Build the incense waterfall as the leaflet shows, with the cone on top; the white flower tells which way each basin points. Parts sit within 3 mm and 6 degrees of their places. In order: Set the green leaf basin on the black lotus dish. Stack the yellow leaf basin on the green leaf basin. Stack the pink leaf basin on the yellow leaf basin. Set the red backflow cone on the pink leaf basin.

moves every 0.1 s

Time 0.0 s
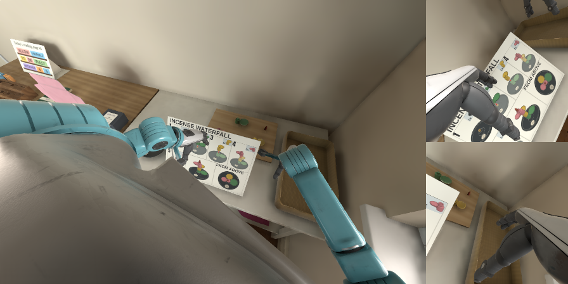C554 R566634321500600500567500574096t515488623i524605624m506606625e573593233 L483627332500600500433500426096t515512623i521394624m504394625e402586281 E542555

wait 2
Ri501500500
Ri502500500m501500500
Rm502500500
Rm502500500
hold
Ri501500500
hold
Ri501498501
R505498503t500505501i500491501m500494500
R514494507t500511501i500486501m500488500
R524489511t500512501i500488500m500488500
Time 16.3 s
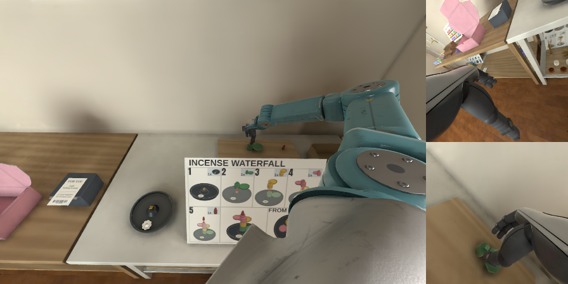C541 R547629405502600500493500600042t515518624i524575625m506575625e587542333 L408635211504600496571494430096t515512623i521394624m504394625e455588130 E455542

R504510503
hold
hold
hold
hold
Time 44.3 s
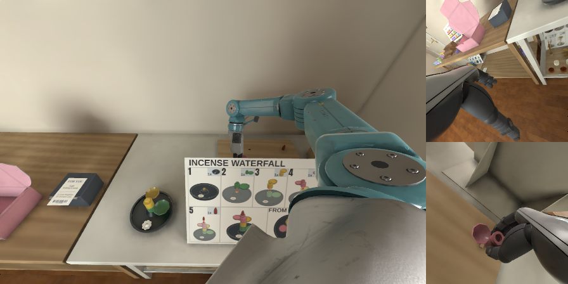C541 R525631374502599516490516402022t516530624i524567625m506567625e565551344 L408635211504600496571494430096t515512623i521394624m504394625e455588130 E455542

hold
hold
R495493497499505500500t502521493i499489497m500489496
R487486494499511500500
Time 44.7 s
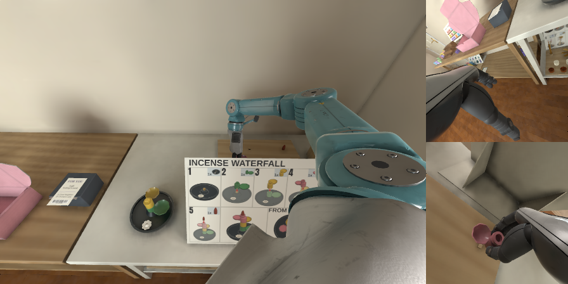C541 R524629374502599515485515402022t515530624i524567625m506567625e565550343 L408635211504600496571494430096t515512623i521394624m504394625e455588130 E455542

R476483490500518500500
R466485488500524500500e499493502
R455486489500529500500
R449488491499531500500
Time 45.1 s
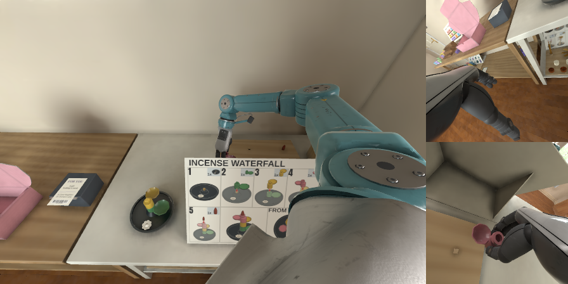C541 R509623369508599514452516414022t515530624i524567625m506567625e565548344 L408635211504600496571494430096t515512623i521394624m504394625e455588130 E455542

R446489493499531500500
R445490495499531500500
R444490498500531501500
R445491499500531501500e477497505
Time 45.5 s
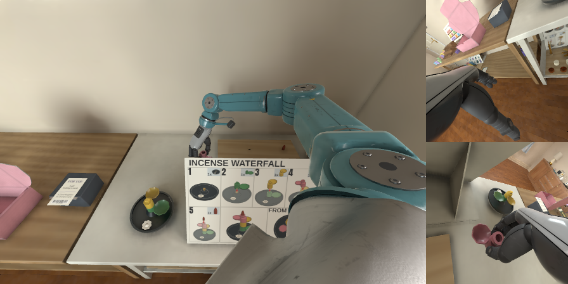C541 R486619367513599508420515443022t515530624i524567625m506567625e557548346 L408635211504600496571494430096t515512623i521394624m504394625e455588130 E455542

R448492500500530501500e476495505
R450492501500529500500
R453493502500528500500
R456493502500527501500
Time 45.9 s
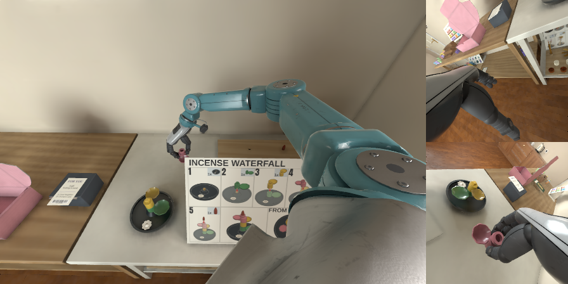C541 R466615367515599502403515479022t515530624i524567625m506567625e546547348 L408635211504600496571494430096t515512623i521394624m504394625e455588130 E455542

R459494502500526501500
R462494502500526501500
R465494501500525501500
R468495500500524500500e475490498
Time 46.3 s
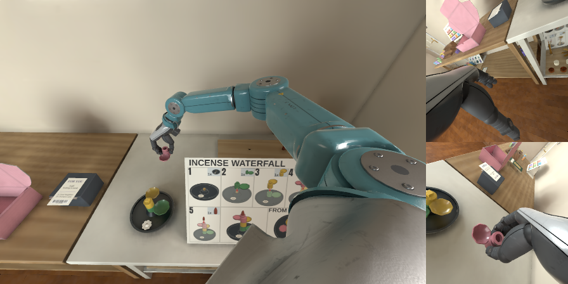C541 R450613368514599496402515515022t515530624i524567625m506567625e535545348 L408635211504600496571494430096t515512623i521394624m504394625e455588130 E455542

R470494498501524500500
R471494497501524501500
R474495495500524501500
R476496495500524501500
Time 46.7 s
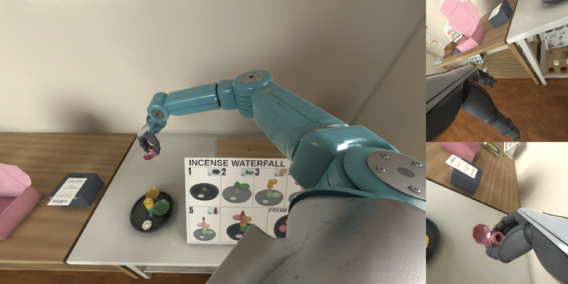C541 R439611366511599491413514547022t515530624i524567625m506567625e525541346 L408635211504600496571494430096t515512623i521394624m504394625e455588130 E455542

R478496492500525500500
R480495489500526500500
R483495486500526501500e478493493
R486496483500527501500e478493492
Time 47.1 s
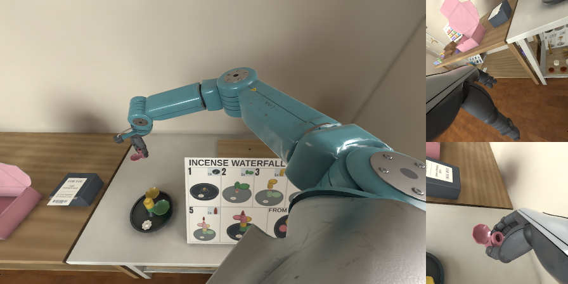C541 R431609361507599488436514575022t515530624i524567625m506567625e515539343 L408635211504600496571494430096t515512623i521394624m504394625e455588130 E455542

R491497479500527500500e478493491
R494497474501528500500
R500499469501528500500
R505501465500528501500
